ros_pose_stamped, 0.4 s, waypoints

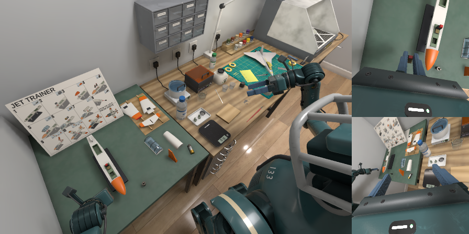R 429 -145 1109, 49 70 -53, 56 -71 -43, 110. L 332 563 916, 49 10 -86, 28 -96 5, 15. Base. Camera 91 378 1582, 55 -28 -78, -42 -91 2
right_pose: {position: {x: 0.4293, y: -0.1450, z: 1.1086}, orientation: {x: -0.854, y: -0.189, z: -0.357, w: 0.329}}
right_gripper: {position: 0.1100}
left_pose: {position: {x: 0.3322, y: 0.5631, z: 0.9155}, orientation: {x: -0.955, y: -0.143, z: -0.261, w: 0.013}}
left_gripper: {position: 0.0147}
base: {forward: 0.0000, left: 0.0000, turn_left: 0.000}

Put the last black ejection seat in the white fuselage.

right_pose: {position: {x: 0.4295, y: -0.1450, z: 1.1086}, orientation: {x: -0.854, y: -0.189, z: -0.357, w: 0.329}}
left_pose: {position: {x: 0.4106, y: 0.5197, z: 0.9201}, orientation: {x: -0.958, y: -0.148, z: -0.247, w: -0.006}}
left_gripper: {position: 0.0000}
